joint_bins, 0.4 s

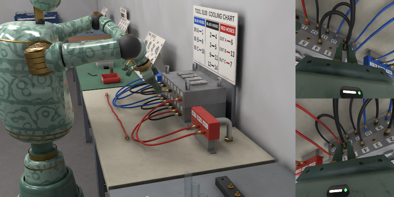R joints 103 14 -107 94 -136 82 -102, 546 -15 154, 46 3 -89, 21 97 14, 14. L joints 110 33 -116 106 -130 70 -105, 542 133 156, 44 -6 -90, -19 97 -16, 14. Torso joints 356. Base. Camera 129 -1578 656, 22 92 -32, 97 -24 -4

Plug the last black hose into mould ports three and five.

113 129 137 94 149 88 73 1 109 110 138 85 156 97 81 0 128 128 128 128
